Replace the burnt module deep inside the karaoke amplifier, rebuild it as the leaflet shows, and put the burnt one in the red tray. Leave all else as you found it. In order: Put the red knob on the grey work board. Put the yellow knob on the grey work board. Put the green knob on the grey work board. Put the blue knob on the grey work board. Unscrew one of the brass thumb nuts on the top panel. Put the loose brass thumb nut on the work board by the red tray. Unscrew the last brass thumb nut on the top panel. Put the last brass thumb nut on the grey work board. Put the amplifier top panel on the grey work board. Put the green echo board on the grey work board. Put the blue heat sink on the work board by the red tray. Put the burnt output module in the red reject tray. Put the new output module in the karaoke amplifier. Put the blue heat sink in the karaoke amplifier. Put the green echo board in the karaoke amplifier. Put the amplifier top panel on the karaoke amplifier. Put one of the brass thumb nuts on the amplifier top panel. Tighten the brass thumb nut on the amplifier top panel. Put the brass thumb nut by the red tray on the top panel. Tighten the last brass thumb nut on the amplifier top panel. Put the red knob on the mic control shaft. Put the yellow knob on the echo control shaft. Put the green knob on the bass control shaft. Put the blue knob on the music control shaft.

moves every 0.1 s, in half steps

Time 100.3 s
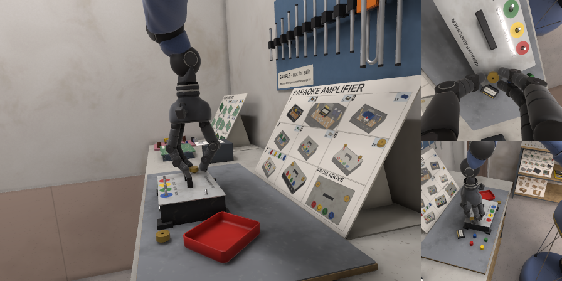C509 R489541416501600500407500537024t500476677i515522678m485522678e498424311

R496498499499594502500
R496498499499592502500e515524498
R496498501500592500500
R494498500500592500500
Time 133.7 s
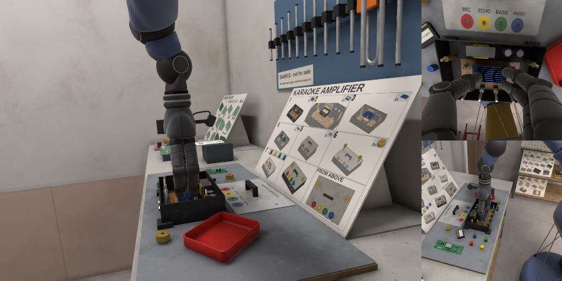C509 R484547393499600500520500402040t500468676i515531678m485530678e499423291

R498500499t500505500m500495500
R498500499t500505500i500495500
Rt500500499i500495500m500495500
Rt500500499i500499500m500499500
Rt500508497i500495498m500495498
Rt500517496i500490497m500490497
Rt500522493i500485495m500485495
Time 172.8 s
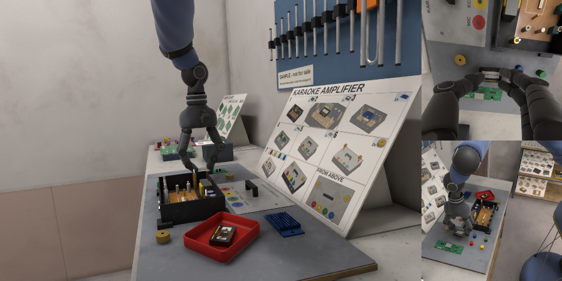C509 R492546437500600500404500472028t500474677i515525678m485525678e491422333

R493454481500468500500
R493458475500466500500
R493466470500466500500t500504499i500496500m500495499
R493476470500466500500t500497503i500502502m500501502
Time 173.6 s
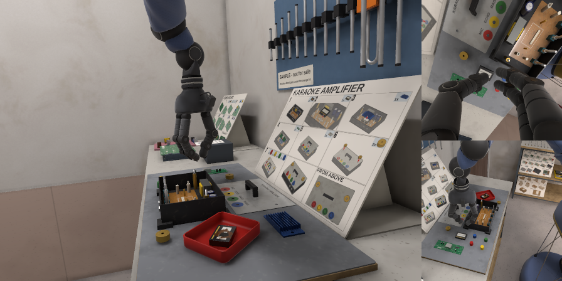C509 R491536429500600500419500441010t500483676i515516678m485515678e486412324

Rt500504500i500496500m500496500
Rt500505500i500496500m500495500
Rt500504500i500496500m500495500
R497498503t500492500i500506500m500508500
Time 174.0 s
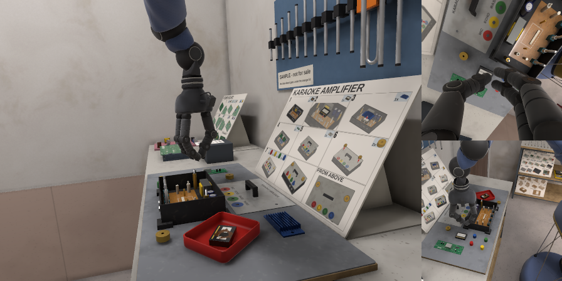C509 R491536429500600500419500441000t500489676i515512678m485509678e486412324

R498498512500506500500t500482500i500515500m500518500
R498502520500512500500t500483500i500515500m500518500
R498510525500520500500
R498518527500528500500
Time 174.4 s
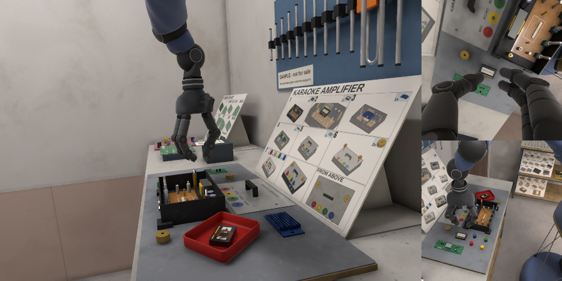C509 R491536432500600500415500447030t500472676i515525678m485525678e487414328

R497524522500530500500
R498528514501530498500
R498532508501530498500i500501500
R498532506500526500500
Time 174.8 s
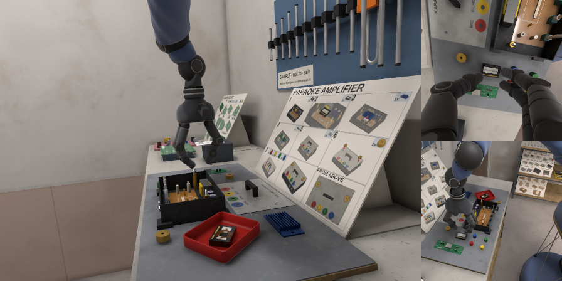C509 R491544436500600500404500471035t500470676i515528678m485528678e490420332

R499526504500516500500e512522510
R497516501500508500500e506512506
R496506501
hold
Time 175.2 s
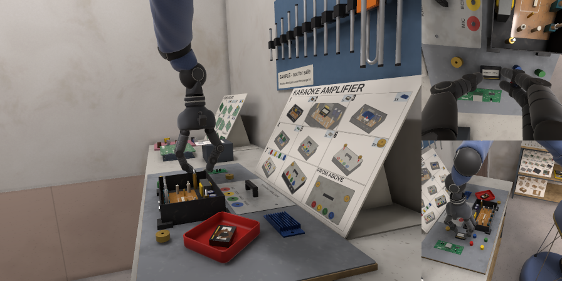C509 R491548436500600500402500479035t500470676i515528678m485528678e492423333

hold
hold
hold
R498502499501500496500
R496506499502500494500
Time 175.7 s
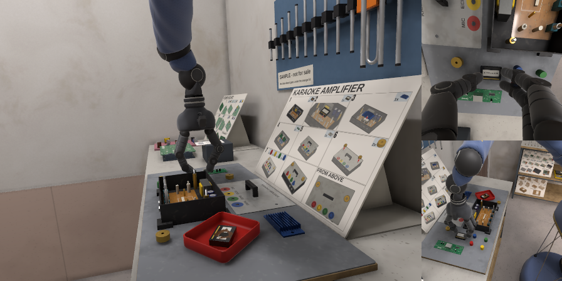C509 R491549436501600500402501479035t500470676i515528678m485528678e492423333

R496510499
R496512499
R497510501
R497506501
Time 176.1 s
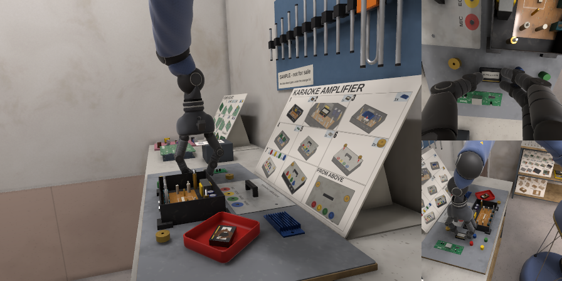C509 R491552436502600500402502478035t500470676i515528678m485528678e493424333

hold
hold
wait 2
R497500501
hold
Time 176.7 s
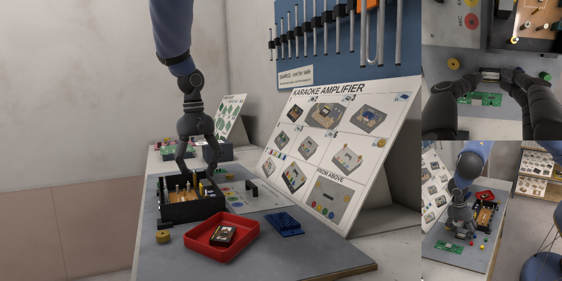C509 R491552436502600500402502478035t500471676i515528678m485528678e493425333

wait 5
Rt500505500i500496500m500495500
hold
Ri500496500m500495500
Rt500499500i500495500m500495500
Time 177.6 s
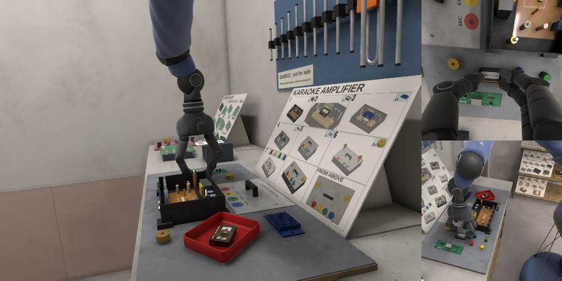C509 R491552436502600501402502478029t500473677i515525678m485525678e493425333

Rm500494500
Ri500501500
Rt500501500i500499500m500499500
Rt500509498i500495499m500494498
Rt500516495i500489497m500489496
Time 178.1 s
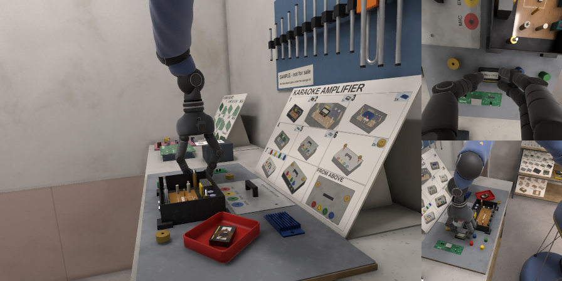C509 R491552436502600500402502478028t500472677i515523678m485523679e493425333

Rt500521492i500485495m500484494
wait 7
R498498499
R498496499
R498494499
R497492501
R497492501
R497494501
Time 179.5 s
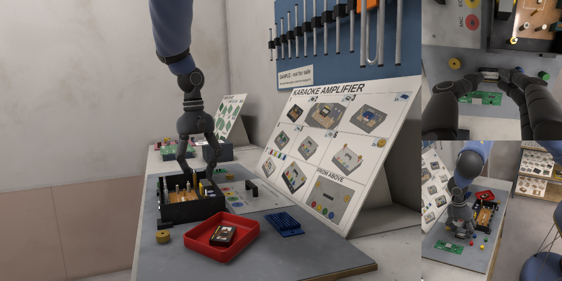C509 R491551436502600501402502478028t500472677i515523678m485523679e493424333

hold
R497496501
hold
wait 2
R498486499499498502500
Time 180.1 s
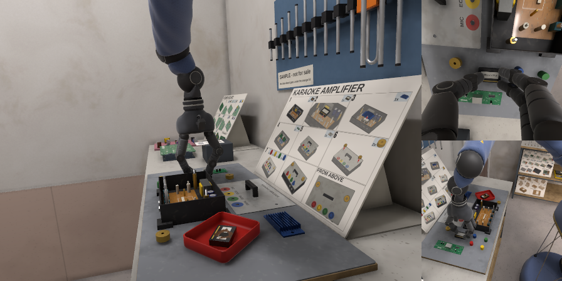C509 R491550436502600500402502478028t500472677i515523678m485523679e493424333

R498472499499492504500
R497460495499482502500
R495452488500472500500e482466484
R494452479500466500500e480462477
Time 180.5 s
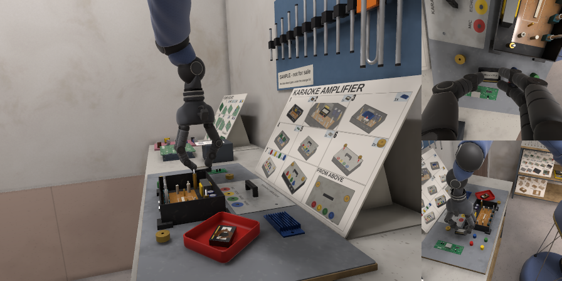C509 R491543435500600500406501466028t500472677i515523678m485523679e490418330

R492460472500464500500e483468474
R493468470500464500500
R493474468500464500500
R494480467498464499500
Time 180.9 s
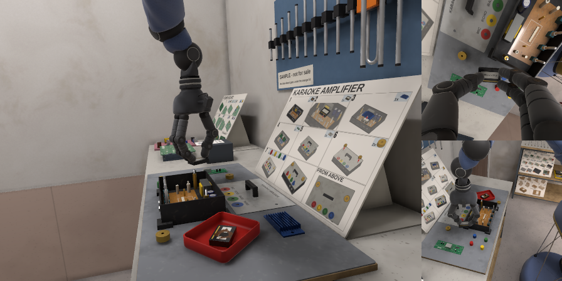C509 R490536428500600501419501441028t500472677i515523678m485523679e487411323

R492482464498466499500
R490484465500466500500
R492488464500464500500
R492490464500464500500e490482472
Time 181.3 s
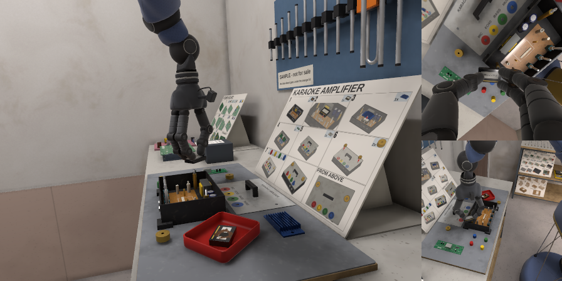C509 R489533420501600501438501421028t500472677i515523678m485523679e485407315

R492492466497464501500
R492490466498464499500
R491494463500466500500
R491494462500466500500
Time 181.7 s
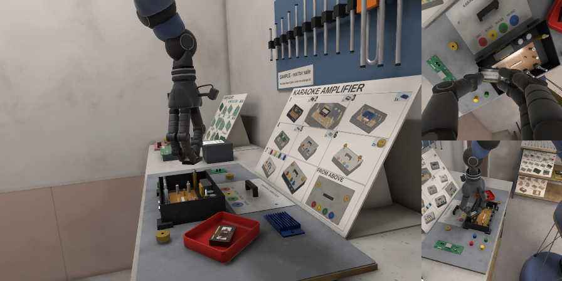C509 R487532413500600500459501409028t500472677i515523678m485523679e483403308

R491496462500464500500
R491496463499464502500
R491498462497466501500e491488468
R492500458498466499500e489488467
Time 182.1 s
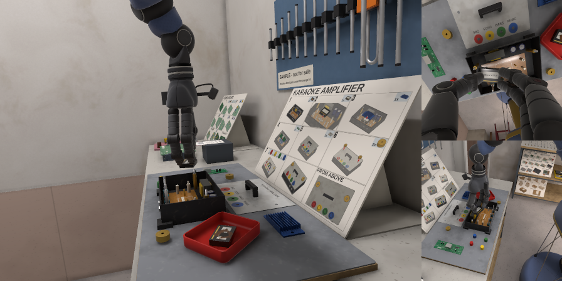C509 R486531403500600500489500401028t500472677i515523678m485523679e481401300

R490504457500464500500e497494463
R490516457500464500500
R493530462500468500500
R495546477500478500500e526528491
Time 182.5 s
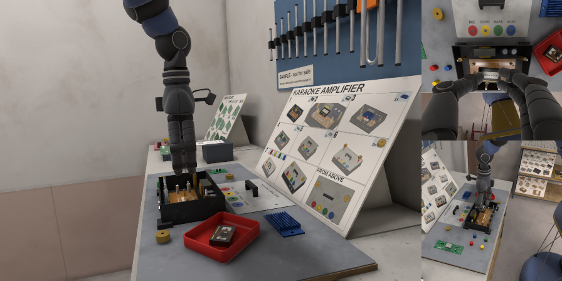C509 R484534394500600501513501401028t500472677i515523678m485523679e481400293

R496552492e548554501
R497544501498498499500e547552504
R497530501e527530507
R496514501e511512504
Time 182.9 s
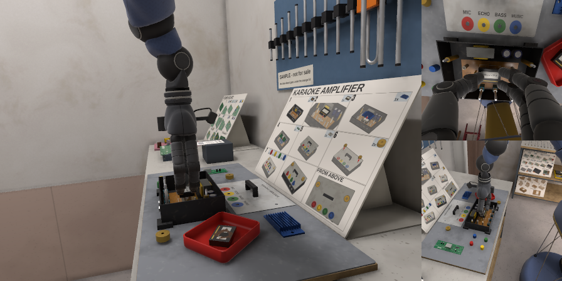C509 R484545392499600500520500402028t500472677i515523678m485523679e489409294

R496506501e506506502
R497504501
R497502501
hold
